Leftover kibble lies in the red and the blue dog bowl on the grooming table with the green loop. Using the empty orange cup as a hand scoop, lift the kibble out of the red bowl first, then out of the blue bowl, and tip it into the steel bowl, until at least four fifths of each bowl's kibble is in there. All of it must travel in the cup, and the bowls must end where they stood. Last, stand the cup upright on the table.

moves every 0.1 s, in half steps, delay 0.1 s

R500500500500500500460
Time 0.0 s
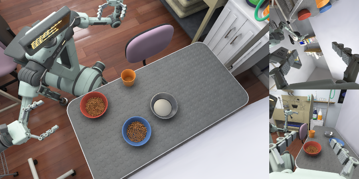C567 R410676296581507559558513419116e336750284 L468671423484507401597481483116e463750496

R514510503498502506460 L507510486504498501500
R535526504493504512460 L522528463511494504500
R555540507492506516500 L533542444515492506500
R569550510492506516460 L537550435515492506500
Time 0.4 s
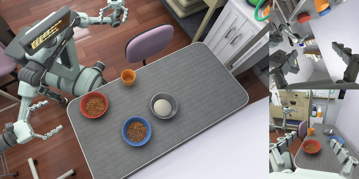C567 R417681297581516556555514417107e335748283 L472676416487514402598485485116e464749497

R573558510492508516460 L538554431515492506500
R571562509491508518460 L540556432515492506500
R569564510491508518460 L539556433515492506500
R566566511492506516471 L537558433515490506500e512502479
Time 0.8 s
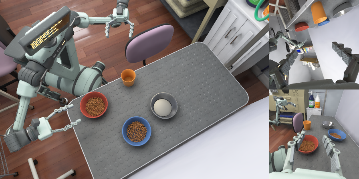C567 R433695300581530551548516414051e333744281 L481689400491525403599491489116e465748495

R560566511492506516500 L536560432515490506500
R552566510491508518500 L533562433515492506500
R541564509491508518500 L529562438516492504500
R531562507492508516500 L527560444516490504500
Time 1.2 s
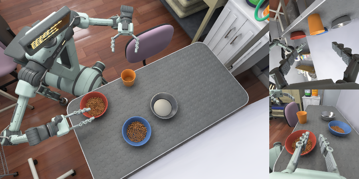C567 R445709302578544545542516411036e332737278 L488702386496536407600496494116e468748489

R519544505493506512500 L520558452515490506500
L512554462515490506500
R500502500 L506538477511494504500
L502516490
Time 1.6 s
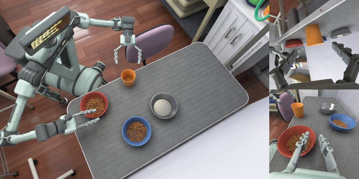C567 R447715303576549541539516409036e331734277 L491713378500545410600500500116e470748486

hold
hold
hold
Le501488515
Le501462543
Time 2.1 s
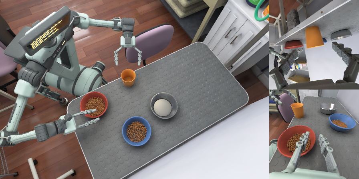C567 R447715303577549541539516409036e331735277 L491714377500545411600500500116e470747487

Le502442558
Le501434560
Le500434553
Re496494499 Le496438545
